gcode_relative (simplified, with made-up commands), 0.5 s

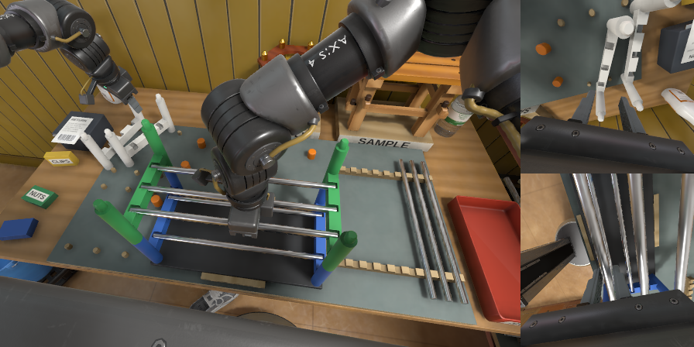R 333 63 233, 0 -1 -100, 100 2 0, 20. L 674 491 216, 28 3 -96, 43 89 15, 43. Base. Head 9 54. Camera 123 11 717, 57 9 -81, 15 -99 0

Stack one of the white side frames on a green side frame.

T1 G91 G1 X11.9 Y-35.5 Z57.9 A0.0 B0.1 C-7.4 S20.1
T2 G91 G1 X-0.4 Y1.0 Z-0.5
